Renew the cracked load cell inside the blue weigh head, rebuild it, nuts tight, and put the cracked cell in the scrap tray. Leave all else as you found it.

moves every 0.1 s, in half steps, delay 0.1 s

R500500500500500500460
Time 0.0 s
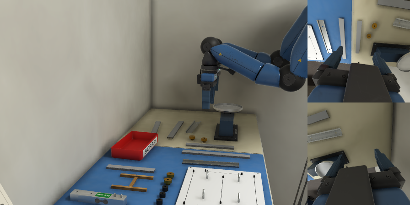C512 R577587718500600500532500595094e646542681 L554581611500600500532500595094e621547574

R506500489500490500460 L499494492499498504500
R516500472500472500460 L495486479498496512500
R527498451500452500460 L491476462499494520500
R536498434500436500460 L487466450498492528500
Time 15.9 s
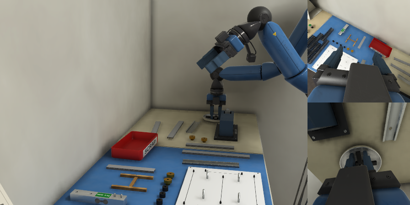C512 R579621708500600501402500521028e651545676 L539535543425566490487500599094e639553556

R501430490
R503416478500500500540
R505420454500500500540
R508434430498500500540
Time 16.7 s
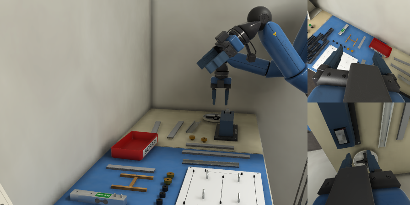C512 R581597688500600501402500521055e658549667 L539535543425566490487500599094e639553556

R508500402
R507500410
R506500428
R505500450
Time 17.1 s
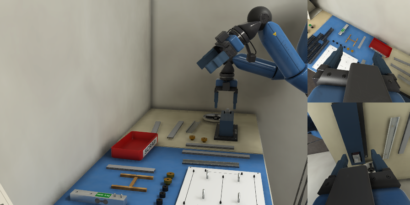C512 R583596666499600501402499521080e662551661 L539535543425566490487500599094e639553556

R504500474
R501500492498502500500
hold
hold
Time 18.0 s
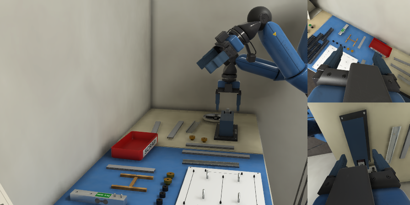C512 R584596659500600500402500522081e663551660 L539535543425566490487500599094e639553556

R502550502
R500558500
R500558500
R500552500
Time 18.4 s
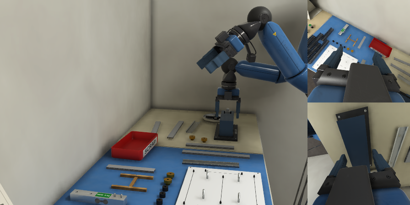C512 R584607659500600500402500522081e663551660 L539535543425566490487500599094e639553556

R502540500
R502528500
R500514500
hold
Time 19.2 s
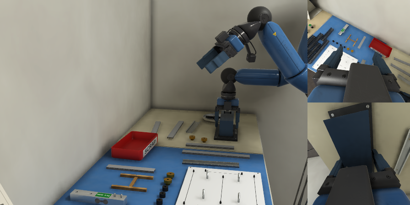C512 R583616659500600500402500522081e663551660 L539535543425566490487500599094e639553556

R500498500500500500460
R500500500500500500460
R500500500500500500490
R500500500500500500490
R500500500500500500490
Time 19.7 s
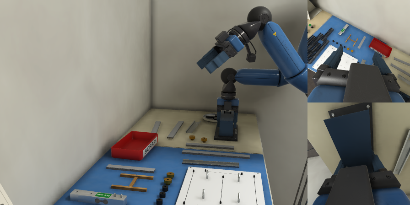C512 R584616659500600500402500521062e663551660 L539535543425566490487500599094e639553556

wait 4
R500480500
R500458500
R502440502
R505432507
R515418520
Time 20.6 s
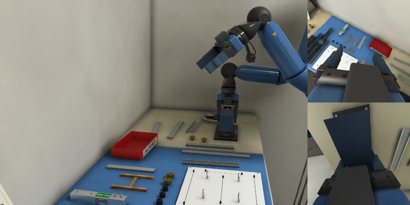C512 R583609660500600500402500521062e664551660 L538535543425566490487500599094e639553556

R527414540
R539434562
R551456580
R558478589
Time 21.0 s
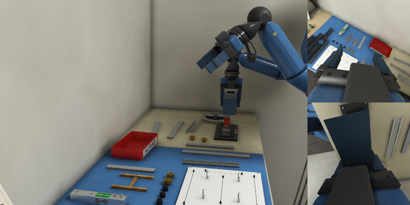C512 R589592668499600500402499521062e667552662 L539535543425566490487500599094e639553556

R559492593
R559500593
R559502593
R559508593
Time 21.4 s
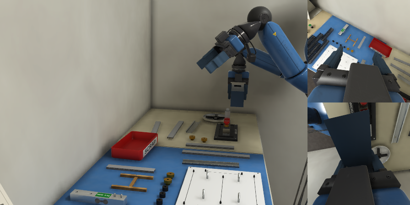C512 R601589688499600499402500521062e675553664 L539535543425566490487500599094e639553556

R557516593
R554538585
R546562573
R533582551
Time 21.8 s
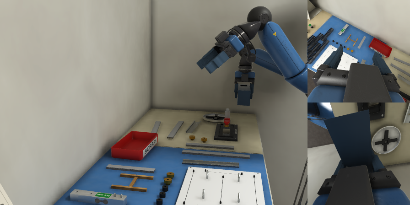C512 R612592705499600499402500521062e679553664 L539535543425566490487500599094e639553556

R520590531
R508578513
R503556505
R502530500
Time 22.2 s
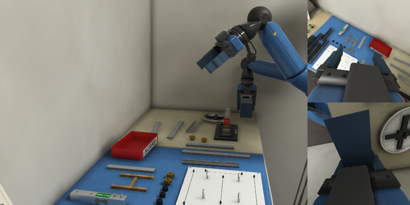C512 R619611715500600500402500521062e680553664 L539535543425566490487500599094e639553556

hold
R500500498
hold
R500502500
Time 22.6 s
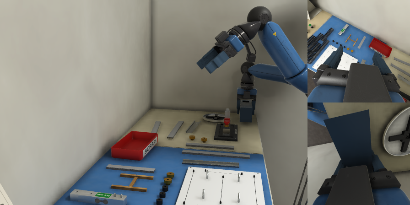C512 R619615715500600500402500521062e680553664 L539535543425566490487500599094e639553556

R500510500
R500518500
R500518500
R500514500
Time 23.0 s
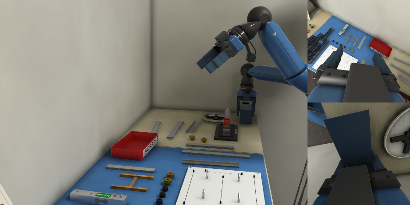C512 R619617715500600500402500521062e680553664 L539535543425566490487500599094e639553556

hold
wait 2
R502502500500500500514
hold
hold
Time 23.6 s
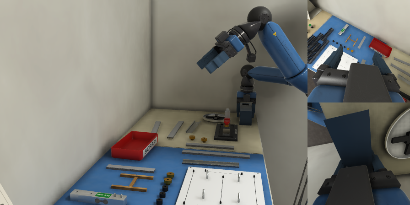C512 R619619715500600500402500521062e680553664 L539535543425566490487500599094e639553556

hold
hold
hold
R500496500
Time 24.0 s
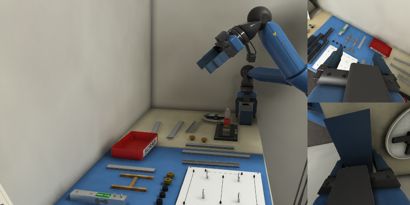C512 R619619715500600500402500521076e680553664 L539535543425566490487500599094e639553556

R500474500
R498450498
R493424491
R486408482500500500466
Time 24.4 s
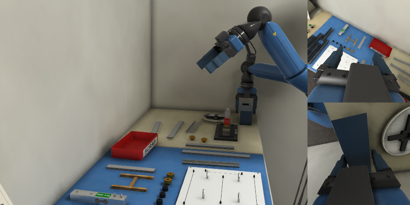C512 R618612715500600500402500522076e680553664 L539535543425566490487500599094e639553556

R471414463
R454434441
R442462425
R435482416
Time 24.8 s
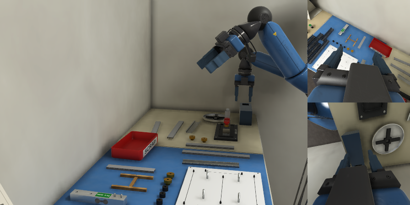C512 R611595705500600501402499522049e679553664 L539535543425566490487500599094e639553556

R432494413
R432500413
R433500416498500500500
R439500418
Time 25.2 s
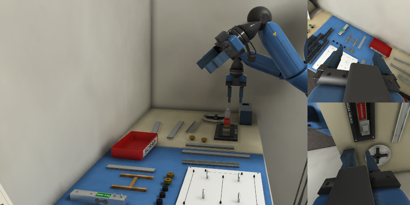C512 R596594686500600501402500521042e673553664 L539535543425566490487500599094e639553556

R451500434
R466500455
R481500477
hold
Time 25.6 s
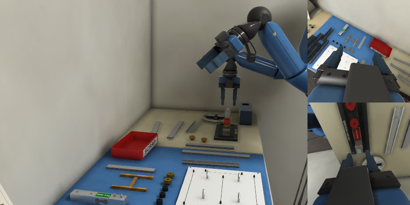C512 R587594674500600500402500522042e665551663 L539535543425566490487500599094e639553556

hold
hold
hold
hold
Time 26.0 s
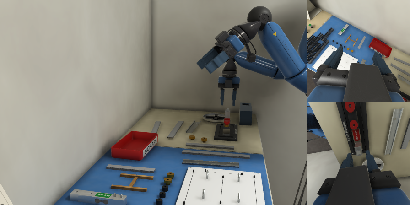C512 R587594674500600500402500522042e664551663 L539535543425566490487500599094e639553556

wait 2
R500524500
R500546500
R502550500
R500540500
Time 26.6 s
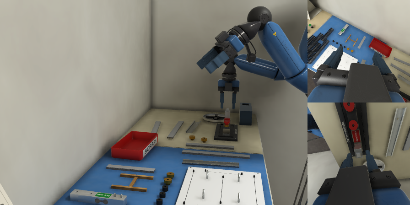C512 R587599674500600500402500521042e665551663 L539535543425566490487500599094e639553556

R500522500
hold
hold
R500498500500502500460
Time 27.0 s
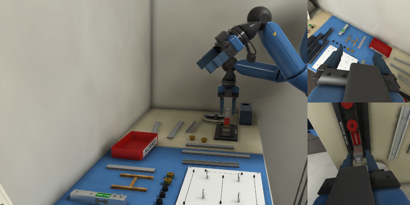C512 R587605674500600500402500521042e666551663 L539535543425566490487500599094e639553556

R500500500500502500460
R500500500500500500460
hold
hold
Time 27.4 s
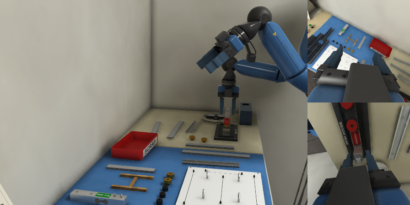C512 R587605674500600500402500522036e666551663 L539535543425566490487500599094e639553556

R500498500500500500472
hold
hold
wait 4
R500482500
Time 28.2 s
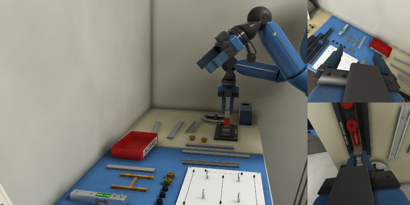C512 R587605674500600500402500522023e666551663 L539535543425566490487500599094e639553556

R498464500
R488456502
R473458504
R448472509
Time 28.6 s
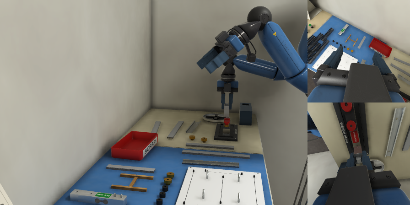C512 R585597674500600500402500522023e664551663 L539535543425566490487500599094e639553556

R428490512
R419510513
R426528511
R446548508
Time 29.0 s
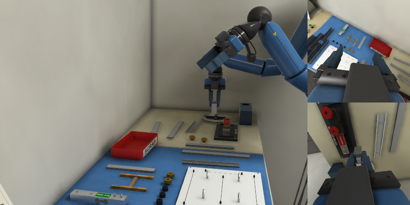C512 R569597676501600500402501522023e650546665 L539535543425566490487500599094e639553556

R471562506
R490558503
R498544500
R502522500
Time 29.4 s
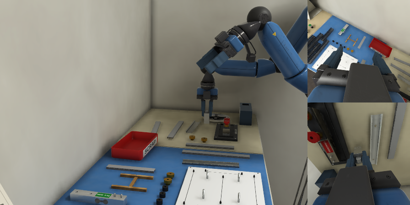C512 R563608677501600500402501522023e642542666 L539535543425566490487500599094e639553556

R502506500
hold
hold
R502510498
R502520498
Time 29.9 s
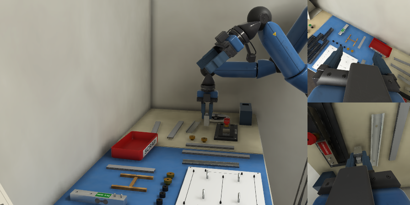C512 R563611678500600500402500522023e642542666 L539535543425566490487500599094e639553556

R500520500
R498512500
R500506500
hold
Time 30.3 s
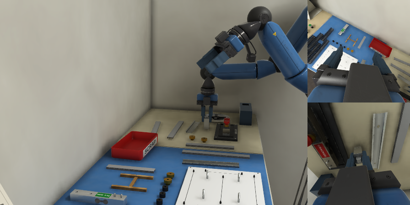C512 R563615677500600500402500522023e641542666 L539535543425566490487500599094e639553556

hold
R502502500500500500515
hold
hold
hold
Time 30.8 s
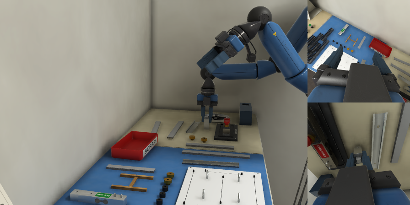C512 R563615677500600500402500522030e641542666 L539535543425566490487500599094e639553556

hold
hold
R500486500
R500462498500504500500
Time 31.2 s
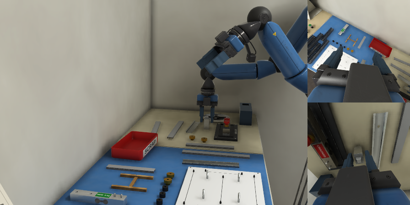C512 R563615677500600500402500522038e641542666 L539535543425566490487500599094e639553556

R503444496500516500495
R507438493500532500500
R510450489500554500500
R512472486500574500500
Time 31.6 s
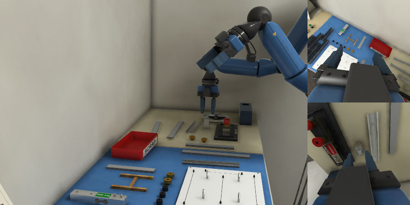C512 R564603676500600500408500539034e643543666 L539535543425566490487500599094e639553556

R514488484500584500500
R513496482500590500500
R515500482500592500500
R515500482500592500500
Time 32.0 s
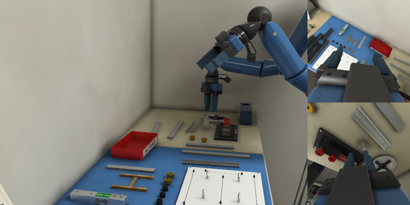C512 R567601673499600500451499587033e646545664 L539535543425566490487500599094e639553556

R515498482498594500500
R515500482498594500500
R515500482500592500500
R515500482500592500500
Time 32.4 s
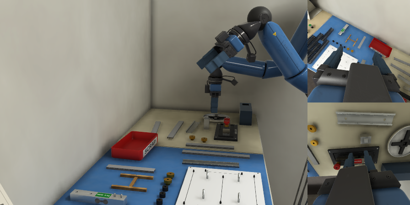C512 R570601669500600500519500598033e650546663 L539535543425566490487500599094e639553556

R515500482500594500500
R515500482500594500500
R515498482498592500500
R515500482498592500500
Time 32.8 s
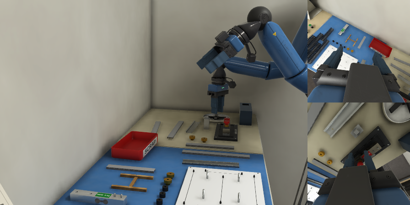C512 R573601665500600501572500569033e653548661 L539535543425566490487500599094e639553556

R515500482500594500500
R515500482500594500500
R515500482500592500500
R515500482500592500500
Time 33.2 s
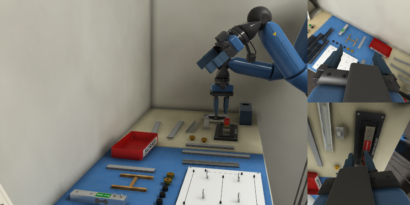C512 R577601661500600500600500497033e656549660 L539535543425566490487500599094e639553556

R515500482500594500500
R515498482500594500500
R515500482500592500500
R514500484500588500500
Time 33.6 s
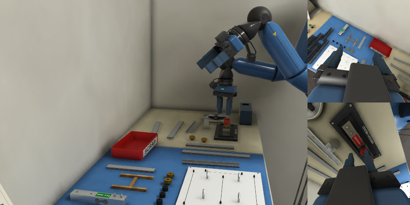C512 R580601657500600500574500433033e659550659 L539535543425566490487500599094e639553556

R512500486500576500500
R508500489500558500500
R505500493498536500500
R503498496498516500500
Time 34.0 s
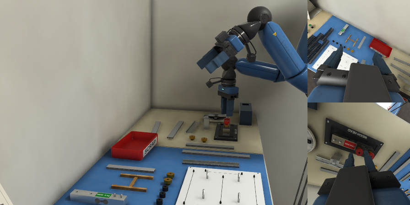C512 R582601654500600500532500405033e661550659 L539535543425566490487500599094e639553556

R500500500500504500500
hold
hold
hold
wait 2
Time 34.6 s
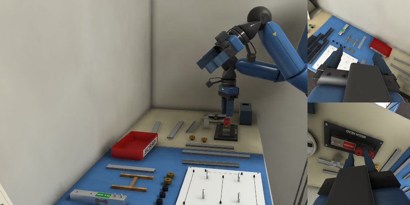C512 R582601654500600500528500404033e661550659 L539535543425566490487500599094e639553556

R502512500
R502526500
R502530500
R500524500
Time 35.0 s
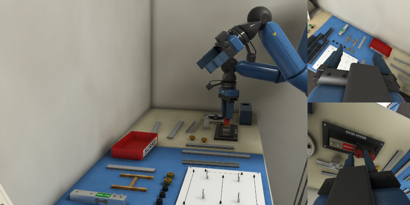C512 R582605654500600500528500404033e662551659 L539535543425566490487500599094e639553556

R502514500
hold
hold
R500498500500500500467
hold
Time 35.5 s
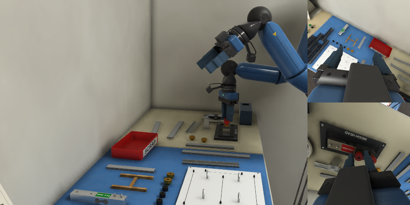C512 R583607654500600500528500404033e662551659 L539535543425566490487500599094e639553556

hold
hold
hold
R500500500
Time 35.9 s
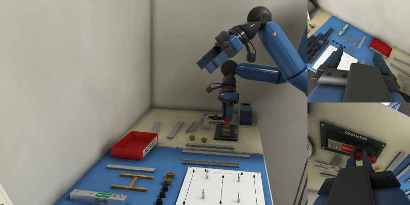C512 R582607654500600500528500404024e662551659 L539535543425566490487500599094e639553556

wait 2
R500500500500454500500
R500500500500408500500
R500500500500392500500
R500500500500392502500
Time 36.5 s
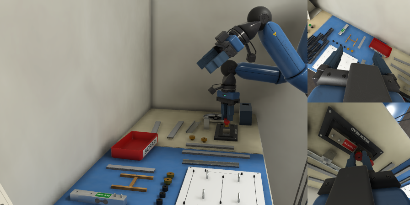C512 R582607654500600500566500425024e662551659 L539535543425566490487500599094e639553556

R500500500500392502500
R500500500500392500500
R500500500500390500500
R500500500500392500500
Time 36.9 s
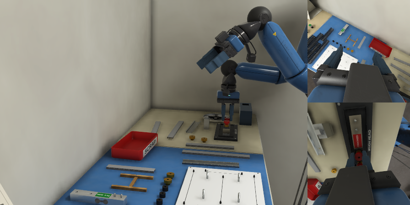C512 R582607654500600500600500497024e662551659 L539535543425566490487500599094e639553556

R500500500500392500500
R500500500500392500500
R500500500500392500500
R500500500500390500500
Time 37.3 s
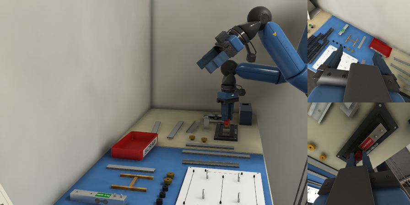C512 R582607654500600500570500571023e662551659 L539535543425566490487500599094e639553556

R500500498500390500500
R500500498500392500500
R500498500500392500500
R500498500500392500500
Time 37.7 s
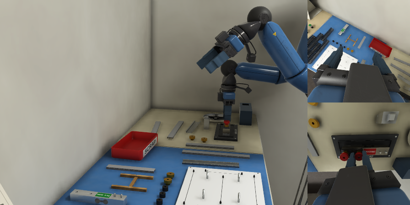C512 R582607654500600500495500600023e662551659 L539535543425566490487500599094e639553556

R500498500500392500500
R500498500500392500500
R500498500500392500500
R500498500500390500500
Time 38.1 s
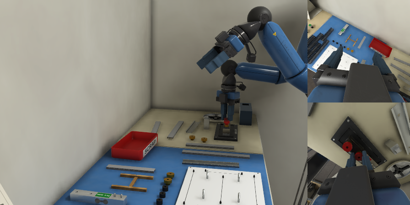C512 R582607654500600500424500565023e662551659 L539535543425566490487500599094e639553556

R500498500500390500500
R500498500500392500500
R500498500500392500500
R500498500500392500500
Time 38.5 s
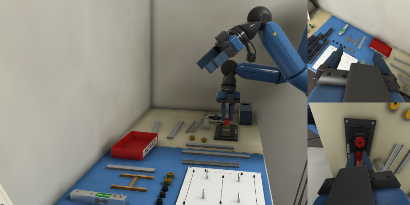C512 R582607654500600500401500488023e662551659 L539535543425566490487500599094e639553556

R500498500500392500500
R500498500500398500510
R500498500500436500508
hold
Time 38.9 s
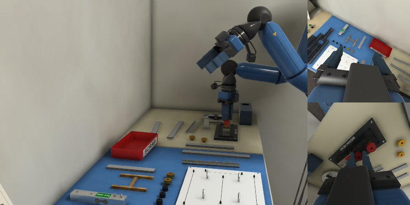C512 R582607654500600500436500423023e662551659 L539535543425566490487500599094e639553556

hold
hold
hold
R502500500500508500500
